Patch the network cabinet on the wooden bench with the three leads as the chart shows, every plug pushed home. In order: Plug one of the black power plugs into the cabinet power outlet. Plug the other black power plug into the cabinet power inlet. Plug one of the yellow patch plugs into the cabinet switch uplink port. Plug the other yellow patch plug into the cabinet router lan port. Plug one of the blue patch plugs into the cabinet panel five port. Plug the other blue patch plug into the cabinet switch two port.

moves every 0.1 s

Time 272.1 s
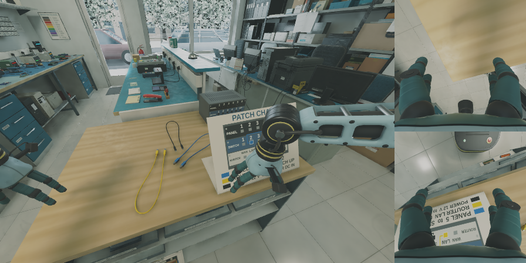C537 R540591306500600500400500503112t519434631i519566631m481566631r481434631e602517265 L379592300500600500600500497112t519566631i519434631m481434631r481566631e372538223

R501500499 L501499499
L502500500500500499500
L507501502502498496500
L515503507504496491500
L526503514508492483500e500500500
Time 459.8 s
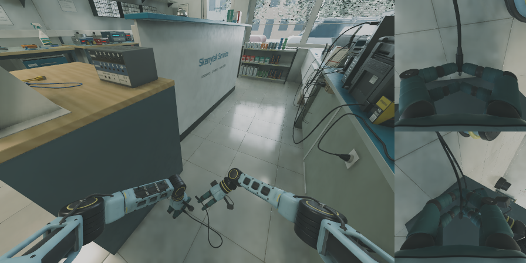C537 R504669328429566477452430446000t519496632i519507632m481510631r481493631e574595281 L474685329500600500438500422005t519510609i519489609m481494607r481506607e422596284

R500467499e503472500 L500467500e498472500
R500468499e502472500 L500468500e499472500
R500470499e500472500 L500470500e500472500
R500472500e498473501 L499472500e501473500
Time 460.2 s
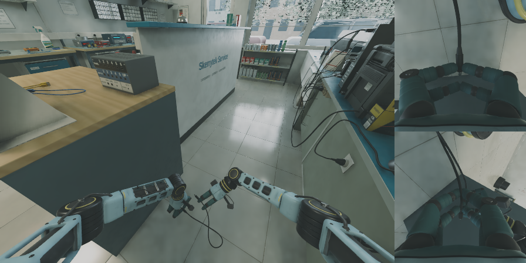C537 R504668328429567477452430446000t519496632i519507632m481510631r481493631e575595280 L474683329500600500438500422005t519510609i519489609m481494607r481506607e421596284

R500472500e499473501 L499472500e501473500
R500473499e498474500 L499474499e501474500
R500473499e499473500 L500473499e501473500
R501473499e498474500 L500473499e501473500
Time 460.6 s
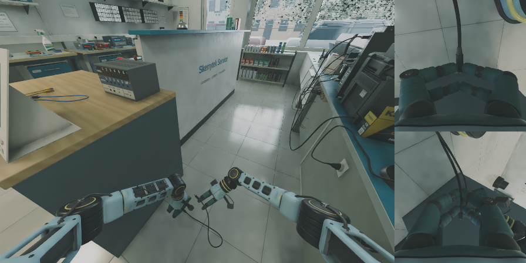C537 R504668328429566477452430446000t519496632i519507632m481510631r481493631e575595280 L474683329500600500438500422005t519510609i519489609m481494607r481506607e421596284

R500472499e499473500 L500472500e501473500
R500472499e498473500 L500472500e501473500
R500473499e498473501 L500473499e502473500
R500472499e498473501 L500472499e501473500
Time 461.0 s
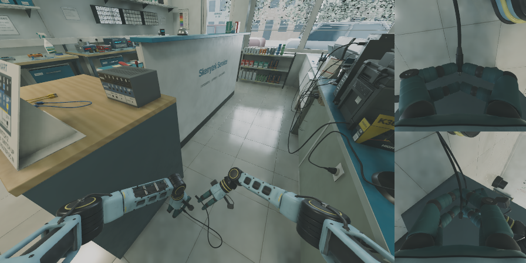C537 R504668328429566477452430446000t519496632i519507632m481510631r481493631e575596280 L474683329500600500438500422005t519510609i519489609m481494607r481506607e421596284

R500472499e498473501 L500473499e501473500
R500473499e498473501 L500473500e501473500
R500472500e499473501 L500472499e501473500
R500473500e498474500 L500472499e501473500
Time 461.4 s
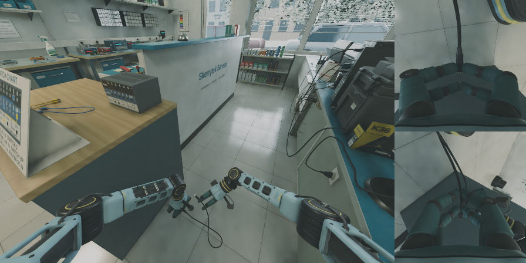C537 R504668328429567477452430446000t519496632i519507632m481510631r481493631e575595280 L474683329500600500438500422005t519510609i519489609m481494607r481506607e421596284

R500471499e499473500 L500472499e501473500
R500472499e499473500 L500472500e501472500
R500473499e498473500 L500473500e502473500
R500473499e498473501 L500473500e501473500
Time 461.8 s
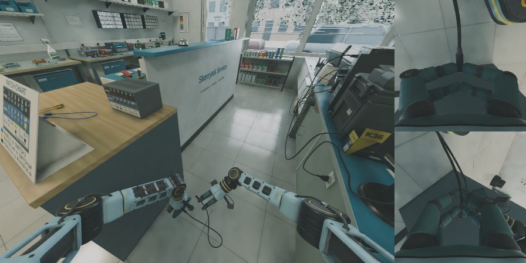C537 R504668328429567477452430446000t519496632i519507632m481510631r481493631e575595280 L474683329500600500438500422005t519510609i519489609m481494607r481506607e421596284

R500473499e498474500 L500473499e501474500
R500473499e498474500 L500474499e501474500
R500473499e498474500 L500473499e501474500
R500473499e498474501 L500474499e501474500
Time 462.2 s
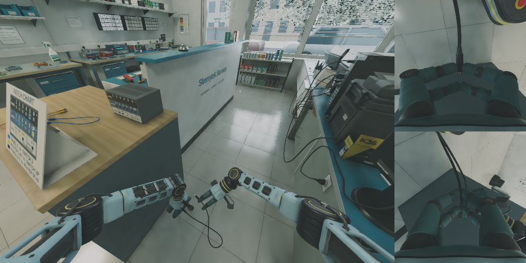C537 R504668328429566477452430446000t519496632i519507632m481510631r481493631e575596280 L474683329500600500438500422005t519510609i519489609m481494607r481506607e421596284

R500473499e498474501 L500473499e501474500
R500473499e498474501 L500473499e501474500
R500473499e498474501 L499473500e501473500
R500475499e496474501 L499475500e502474500
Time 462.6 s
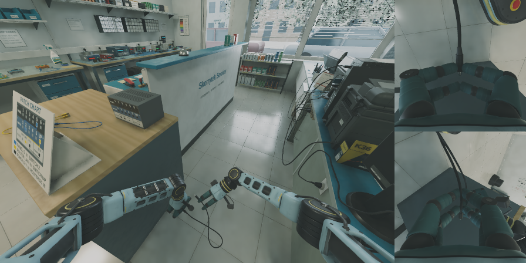C537 R504668328429566477452430446000t519496632i519507632m481510631r481493631e575595280 L474683329500600500438500422005t519510609i519489609m481494607r481506607e421596284

R500478499e493475501 L500478500e504475500
R500483499e493480501 L500483499e504480500
R500489499e495487500 L500489499e503487500
hold
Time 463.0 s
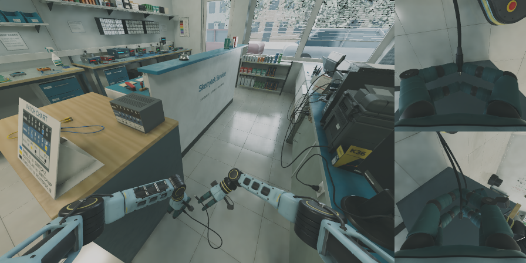C537 R504670328429566477452430446000t519496632i519507632m481510631r481493631e573596280 L474685329500600500438500422005t519510609i519489609m481494607r481506607e422596284

hold
hold
hold
hold
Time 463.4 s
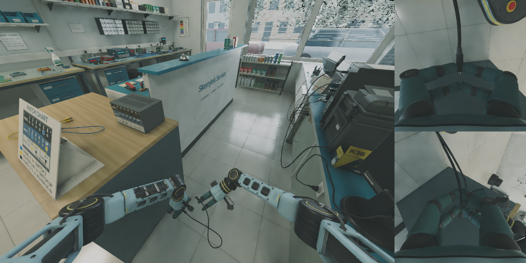C537 R504670328429566477452430446000t519496632i519507632m481510631r481493631e573596280 L474685329500600500438500422005t519510609i519489609m481494607r481506607e422597284

hold
R503494499500502498500 L502492496500502500500
R506487497501505496500 L504484493500505500500
R512476495502509492500 L508470488501509500500
R517466493503513489500 L512458483501513500500
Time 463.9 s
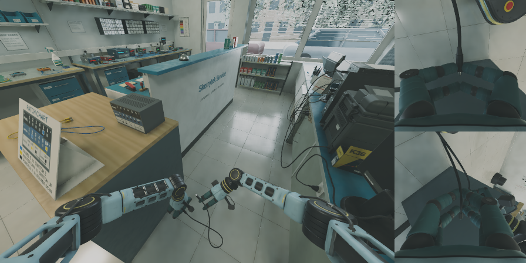C537 R506667327431570481447433448000t519496632i519507632m481510631r481493631e580594279 L475681327500600500434500425005t519510609i519489609m481494607r481506607e420596284

R521459491504516487500 L515448479501516501500
R522455491504518486500e548461492 L516443477500518501500
R522453490503518485500e540459493 L517441477500519501500
R522453490501518485500e532460494 L517440476500519501500
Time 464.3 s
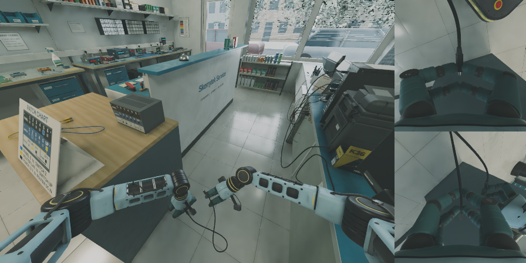C537 R512655326440580495430444456000t519496632i519507632m481510631r481493631e597582276 L480666322499600502423501436005t519510609i519489609m481494607r481506607e414590286

R523453491501518484500e526463494 L517440476500519501500
R523454491500518484500 L517440475500519501500
R523454492500519484500 L517440476500519501500
R522454492499519483500 L517441476500519501500
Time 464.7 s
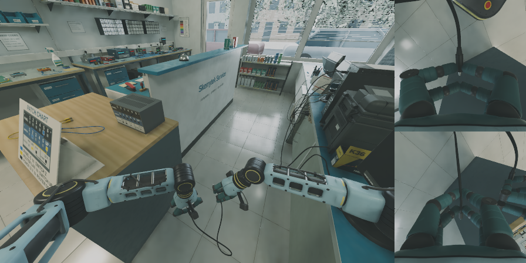C537 R521638323457590509412461474000t519496632i519507632m481510631r481493631e605571274 L486643313499600503410501457005t519510609i519489609m481494607r481506607e413584289

R523454492498519483500 L517440476500519501500e510477515
R523454493497518483500 L517440476500519501500
R523454493496518483500 L517440476500519501500
R522454493496518483500 L517441476500519501500e516468516
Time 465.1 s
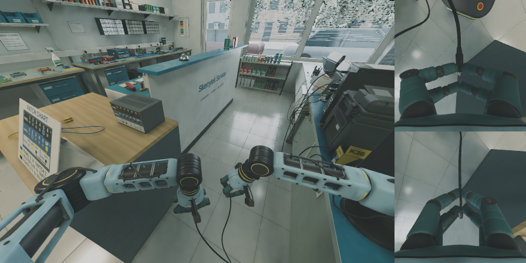C537 R529623320477596514403478495000t519496632i519507632m481510631r481493631e607563273 L492624305499600505403501477005t519510609i519489609m481494607r481506607e417577294

R522455493495518483500 L516442476500519500500e516457516
R520458494495517484500 L515445478500518500500e515451515
R517466495495514487500e494480509 L512455482500514500500e513461510
R512475496496510491500 L509468486500510501500e511469507
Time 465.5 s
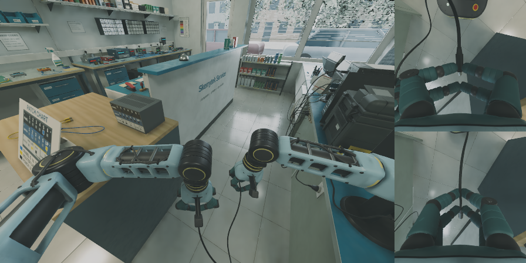C537 R537610319497599512401495515000t519496632i519507632m481510631r481493631e606556275 L497605298500600506400500497005t519510609i519489609m481494607r481506607e421563299

R506485497 L505481492i500506495
R502493498499502497500 L502492495499503500500
L500496498
hold
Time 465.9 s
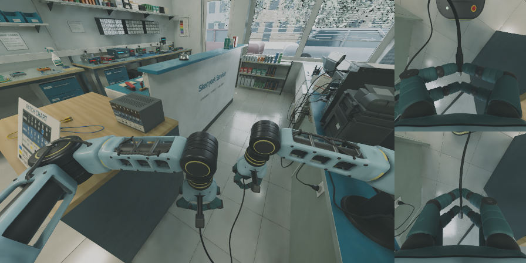C537 R539605318501599510402499520000t519496632i519507632m481510631r481493631e605553276 L498600296500600505400500503005t519510609i519489608m481494607r481506607e423557299

hold
hold
hold
hold
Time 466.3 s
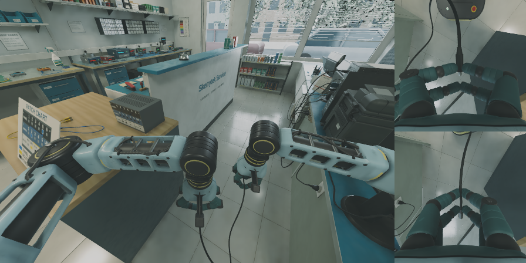C537 R539605318502599510402500520000t519496632i519507632m481510631r481493631e605553276 L498600297500600505400500503005t519510609i519489608m481494607r481506607e423557299

R499499499 L499500498
hold
hold
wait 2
B501500501
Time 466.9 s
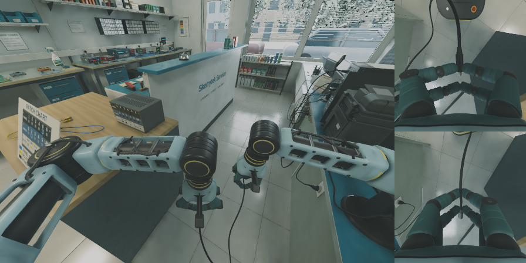C537 R539605318502599510402500520000t519496632i519507632m481510631r481493631e605553276 L498600296500600505400500503005t519510609i519489608m481494607r481506607e423557299

B503499506
B508499515
B513498525
B519497535
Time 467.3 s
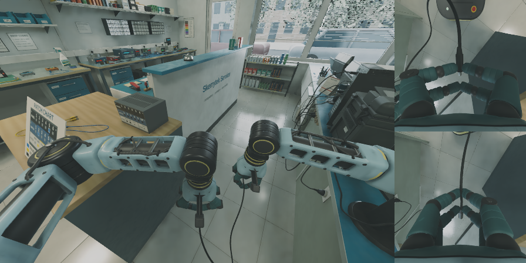C537 R539605318502599511402500520000t519496632i519507632m481510631r481493631e605553277 L498600297500600505400500503005t519510609i519489608m481494607r481506607e423557300

L499500501 B523496544
B528496553
B532496560
B536496567
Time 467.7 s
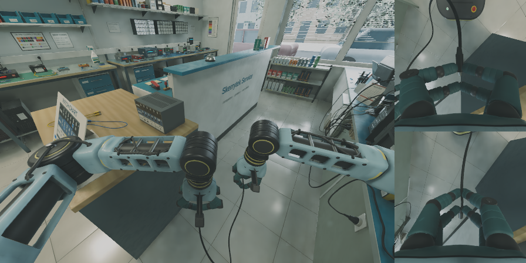C537 R539605318502599510402500520000t519496632i519507632m481510631r481493631e605553277 L498600297500600505400500503005t519510609i519489608m481494607r481506607e422557300

B538496572
B541495577
Lt500497498i500505497 B543495580
B544495583
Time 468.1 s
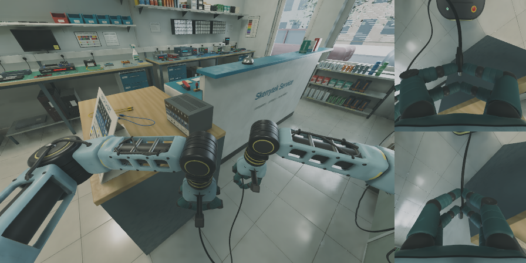C537 R539605318502599510402500520000t519496632i519507632m481510631r481493631e605553277 L498600297500600505400500503005t519510609i519489608m481494607r481506607e423557300

B544495584
B544495584
R498499498 B544496582
B543496580
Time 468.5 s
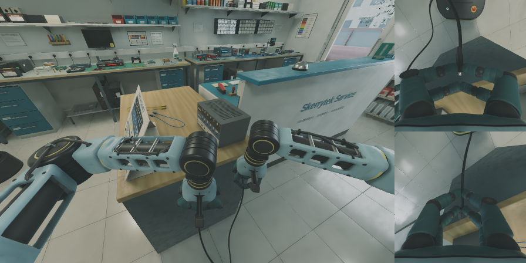C537 R538605318502599510402500520000t519496632i519507632m481510631r481493631e605553277 L498600296500600505400500503005t519510609i519489608m481494607r481506607e422557299

B540495576
B537495571
B535496565
B531496559
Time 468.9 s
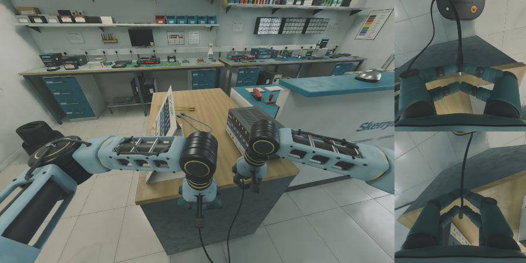C537 R538605318502599510402500520000t519496632i519507632m481510631r481492631e605553276 L498600296500600505400500503005t519510609i519489608m481494607r481506607e423557299

B527496551
B522497542
B518498533
B512498524
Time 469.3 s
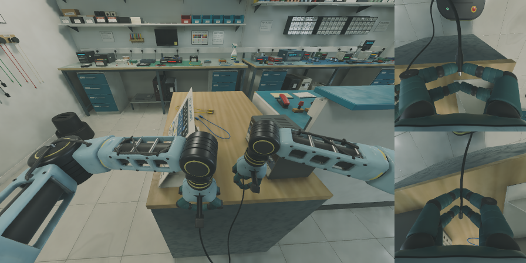C537 R538605317502599510402500520000t519496632i519507632m481510631r481492631e605553276 L498600296500600505400500503005t519510609i519489608m481494607r481506607e423557299

B507498514
hold
hold
hold
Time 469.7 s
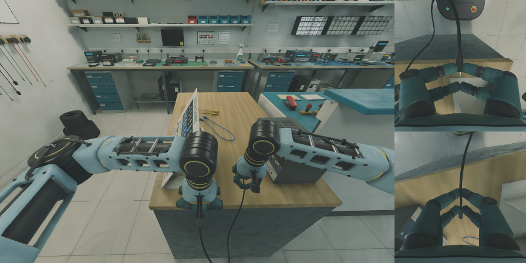C537 R538605318502599510402500520000t519496632i519507632m481510631r481492631e605553276 L498600296500600505400500503005t519510609i519489608m481494607r481506607e423557299

hold
hold
hold
hold
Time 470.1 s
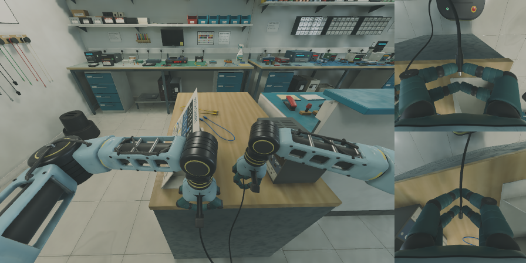C537 R539605318502599510402500520000t519496632i519507632m481510631r481492631e605553276 L498600296500600505400500503005t519510609i519489608m481494607r481506607e423557299

hold
hold
hold
hold
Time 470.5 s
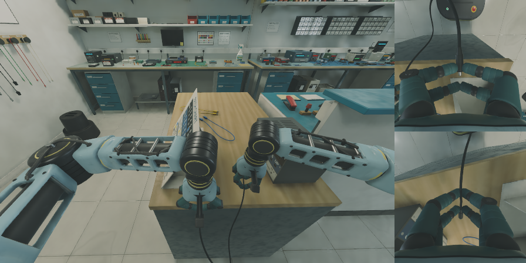C537 R539605318502599510402500520000t519496632i519507632m481510631r481492631e605553277 L498600296500600505400500503005t519510609i519489608m481494607r481506607e423557300

hold
R500500500500503500500
R501501501501506500500
R503502504502512499500
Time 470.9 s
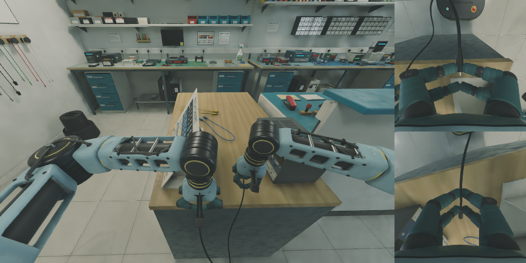C537 R539605318502599510403500523000t519496632i519507632m481510631r481492631e605553277 L498600296500600505400500503005t519510609i519489608m481494607r481506607e423557300

R505503507502517499500
R506504509503522499500
R507505509503524499500
R507505509503525498500
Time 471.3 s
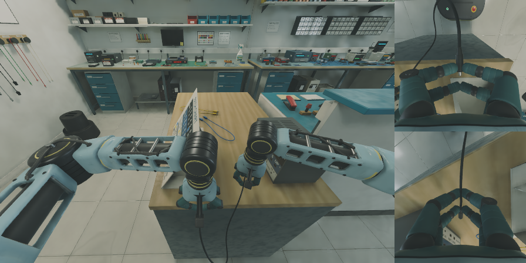C537 R541607321506599512410500544000t519496632i519507632m481510631r481492631e604554277 L498600296500600505400500503005t519510609i519489608m481494607r481506607e423557299

R507505510503525498500
R507505510503525498500
R507505510503525498500
R507505510503525497500
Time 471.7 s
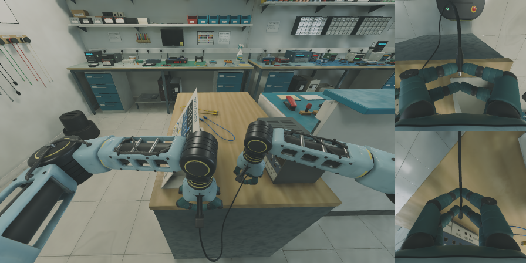C537 R543608324511599513424500565000t519496632i519507632m481510631r481492631e603555279 L498600296500600505400500503005t519510609i519489608m481494607r481506607e423557299

R507505510503525497500e493498507
R507506510502525497500e492500507
R507505510502525497500e492501507
R507505510502525497500e492502507
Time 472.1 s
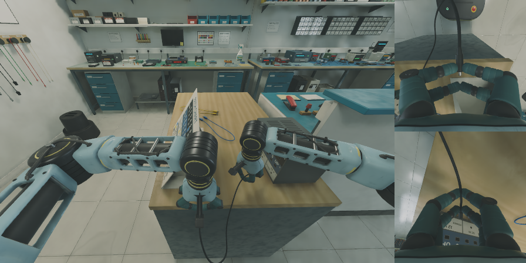C537 R546611328518598510449500586000t519496632i519507632m481510631r481492631e600555281 L498600296500600505400500503005t519510609i519489608m481494607r481506607e423557299

R507505511502525497500
R507505511502525497500
R507505510501524497500
R508506510501523497500
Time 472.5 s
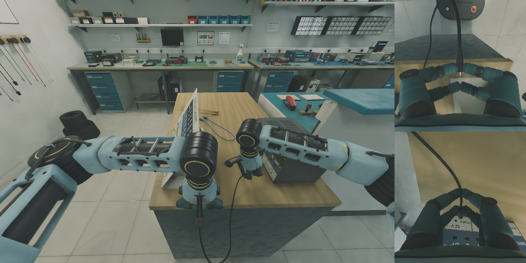C537 R549613332524597506476500597000t519496632i519507632m481510631r481492631e597556283 L498600296500600505400500503005t519510609i519489608m481494607r481506607e423557299

R510506509501521497500
R514507506501516498500
R516508504501510498500
R516508501
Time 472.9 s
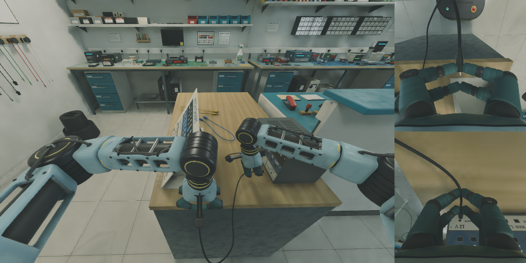C537 R553615334527596501496500600000t519496632i519507632m481510631r481492631e596557284 L498600296500600505400500503005t519510609i519489608m481494607r481506607e423557299

R512506500
hold
R503501499
R500500499
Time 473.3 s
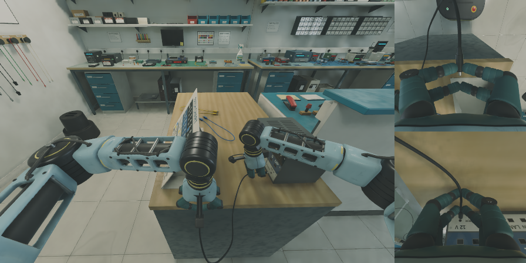C537 R556617335528596501497500600000t519496632i519507632m481510631r481492631e598558283 L498600296500600505400500503005t519510609i519489608m481494607r481506607e423557299

hold
hold
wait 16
R502499499
R503499498
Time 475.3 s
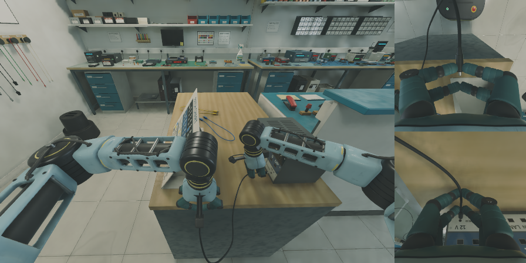C537 R557617335528596501497500600000t519496632i519507632m481510631r481492631e598558283 L498600296500600505400500503005t519510609i519489608m481494607r481506607e423557299

R505499498
R506499499
R506499499
R506499499
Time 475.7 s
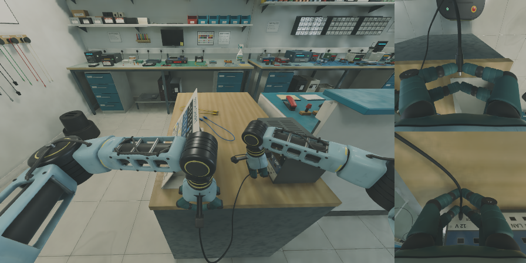C537 R559617335528596501497500600000t519496632i519507632m481510631r481492631e599558282 L498600296500600505400500503005t519510609i519489608m481494607r481506607e423557299

R506500499
R506500499
R505500499
R504499499
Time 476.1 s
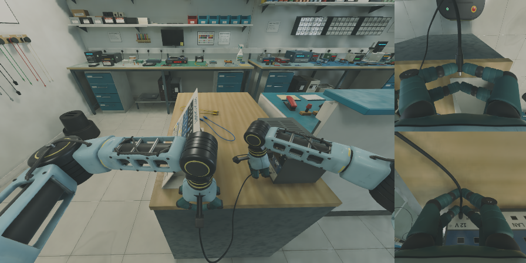C537 R561617335528596501497500600000t519496632i519507632m481510631r481492631e601558281 L498600296500600505400500503005t519510609i519489608m481494607r481506607e423557299

hold
hold
hold
hold
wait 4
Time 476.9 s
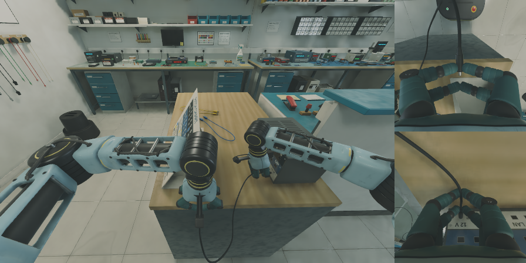C537 R561617335528596501497500600000t519496632i519507632m481510631r481492631e601558281 L498600296500600505400500503005t519510609i519489608m481494607r481506607e423557299

hold
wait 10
Lt500496497i500505498
hold
hold
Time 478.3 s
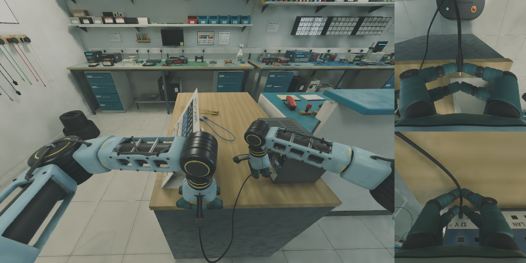C537 R561617335528596501497500600000t519496632i519507632m481510631r481492631e601558281 L498600296500600505400500503005t519509608i519488609m481494607r481506607e423557299

hold
hold
hold
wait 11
Lt500497498i500506496
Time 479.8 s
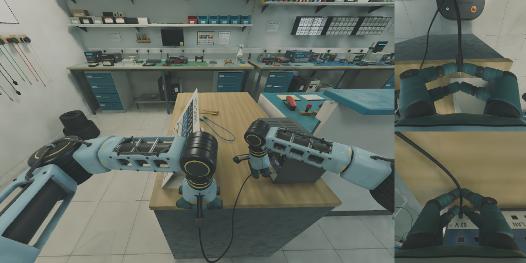C537 R561617335528596501497500600000t519496632i519507632m481510631r481492631e601558281 L498600296500600505400500503005t519509608i519488609m481494607r481506607e423557299

R504500500
R506500500
R507500499
R508500499
